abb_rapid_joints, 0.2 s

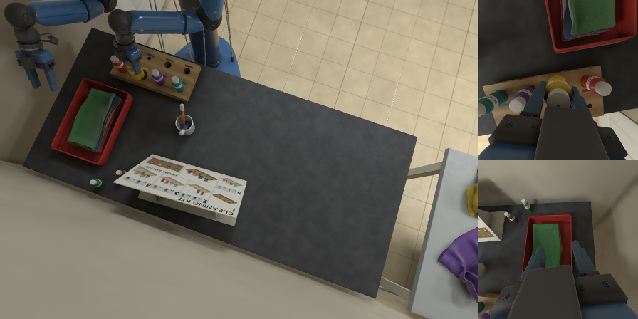R joints 16 8 125 15 -95 -17, 553 -293 262, 64 8 -76, 12 -99 0, 54. L joints -53 3 114 -8 -104 27, 350 -93 136, 24 -10 -97, -39 -92 0, 49. Torso joints 736. Base. Camera 768 485 1188, -17 -5 -98, -29 96 0
T_ROB_R: MoveAbsJ [16.0,7.6,124.9,14.5,-94.5,-16.9], vmax, fine, tool0;
T_ROB_R: g_MoveTo 54.2;
T_ROB_L: MoveAbsJ [-52.9,3.4,113.6,-7.8,-103.6,27.0], vmax, fine, tool0;
T_ROB_L: g_MoveTo 48.7;
Set_torso [736.2];
Set_base [0.0,0.0,0.0];

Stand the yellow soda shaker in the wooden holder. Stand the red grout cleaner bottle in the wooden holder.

T_ROB_L: MoveAbsJ [-54.3,1.7,113.0,-7.9,-101.7,28.7], vmax, fine, tool0;
T_ROB_L: g_MoveTo 39.0;
Set_base [0.0,-0.1,0.0];
